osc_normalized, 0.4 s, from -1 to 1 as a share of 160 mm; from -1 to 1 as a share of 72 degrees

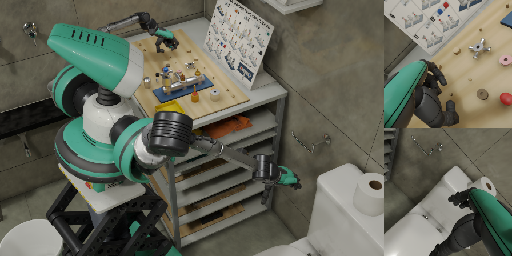R 361 -468 933, 0 0 -100, 100 0 0, 96, tips 15 -12 123, 21 106 124, 4 106 125, -13 107 122, -28 104 102. L 637 486 895, -1 0 -100, -94 33 1, 19, tips 16 -23 106, 17 -70 107, 7 -44 74, -10 -41 66, -22 -39 59. Base. Camera -407 -1041 2045, 45 59 -67, 77 -63 -4

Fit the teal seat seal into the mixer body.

[0.000, 0.000, 0.000, 0.000, 0.000, 0.000, -1.00, 0.000, 0.000, 0.000, 0.000, 0.000, 0.000, 0.000, 0.000, 0.000, 0.000, 0.000, 0.000, 0.000, 0.000, 0.000, 0.083, 0.105, 0.040, 0.001, -0.001, 0.220, 0.60, 0.000, 0.000, 0.000, 0.000, 0.000, 0.000, 0.000, 0.000, 0.000, 0.000, 0.000, 0.000, -0.002, -0.006, 0.006, 0.000, 0.000, 0.000]
